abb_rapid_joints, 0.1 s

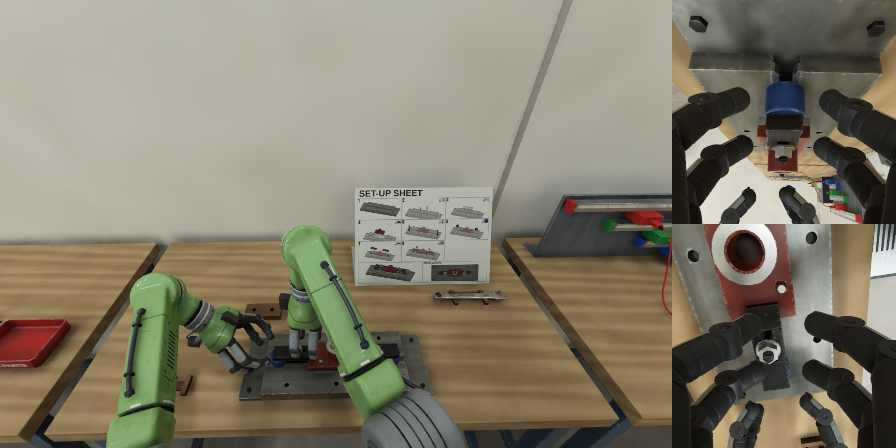R joints -29 12 68 36 79 -165 -68, 502 51 123, -7 3 -100, -99 11 7, 27, tips 18 -21 146, 18 21 147, -18 20 146, -18 -21 146. L joints 16 -9 81 29 95 -139 -132, 516 159 76, 0 -66 -76, 100 0 0, 44, tips 19 30 146, 18 -30 147, -18 -30 147, -18 30 147. Torso joints 724. Base. Camera 122 0 707, 81 -2 -58, -2 -100 0
T_ROB_R: MoveAbsJ [-28.8,12.2,68.0,36.0,79.4,-165.2,-67.8], vmax, fine, tool0;
T_ROB_R: g_MoveTo 26.7;
T_ROB_R: Set_thumb [18.3,-21.4,146.2];
T_ROB_R: Set_index [18.4,21.3,146.6];
T_ROB_R: Set_middle [-18.4,20.3,146.2];
T_ROB_R: Set_ring [-18.4,-20.8,146.4];
T_ROB_L: MoveAbsJ [16.1,-9.1,81.0,28.7,94.8,-139.0,-132.0], vmax, fine, tool0;
T_ROB_L: g_MoveTo 43.8;
T_ROB_L: Set_thumb [18.8,29.9,146.2];
T_ROB_L: Set_index [18.4,-29.9,146.6];
T_ROB_L: Set_middle [-18.4,-29.6,146.7];
T_ROB_L: Set_ring [-18.4,29.6,146.7];
Set_torso [723.9];
Set_base [0.0,0.0,0.0];

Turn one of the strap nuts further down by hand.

T_ROB_R: MoveAbsJ [-30.2,14.7,64.5,37.2,79.6,-165.6,-90.1], vmax, fine, tool0;
T_ROB_R: g_MoveTo 27.1;
T_ROB_R: Set_thumb [18.3,-21.5,146.2];
T_ROB_R: Set_index [18.4,21.1,146.6];
T_ROB_R: Set_middle [-18.4,20.2,146.1];
T_ROB_R: Set_ring [-18.4,-20.9,146.4];
T_ROB_L: MoveAbsJ [16.1,-9.0,81.0,28.6,94.8,-139.0,-132.0], vmax, fine, tool0;
T_ROB_L: g_MoveTo 43.6;
T_ROB_L: Set_thumb [18.8,30.0,146.2];
T_ROB_L: Set_index [18.4,-30.0,146.5];
T_ROB_L: Set_middle [-18.4,-29.7,146.6];
T_ROB_L: Set_ring [-18.4,29.7,146.6];
Set_base [-0.1,0.0,0.0];
